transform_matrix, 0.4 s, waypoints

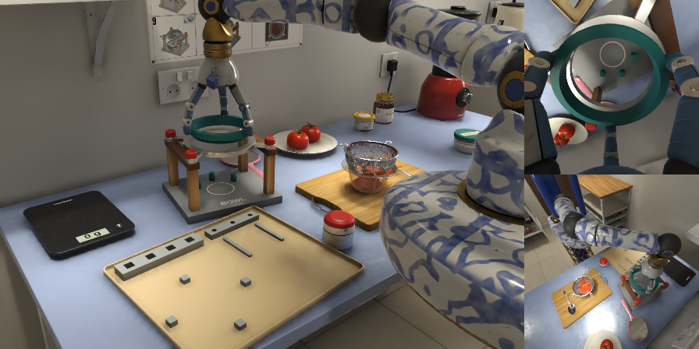R 664 94 183, -1 0 -100, 96 29 -1, 138, tips 0 -80 147, 66 36 147, -66 36 147. Base. Camera -169 693 526, 69 -60 -42, -65 -76 1
matrix: -0.285 0.958 -0.011 0.664 0.958 0.285 0.003 0.094 0.006 -0.010 -1.000 0.183; gripper: 0.138; thumb: 0.000 -0.080 0.147; index: 0.066 0.036 0.147; middle: -0.066 0.036 0.147
base: 0.000 0.000 0.000

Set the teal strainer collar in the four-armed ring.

matrix: -0.286 0.958 -0.004 0.666 0.958 0.286 0.000 0.095 0.001 -0.004 -1.000 0.179; gripper: 0.123; thumb: 0.000 -0.067 0.150; index: 0.042 0.024 0.151; middle: -0.041 0.025 0.151
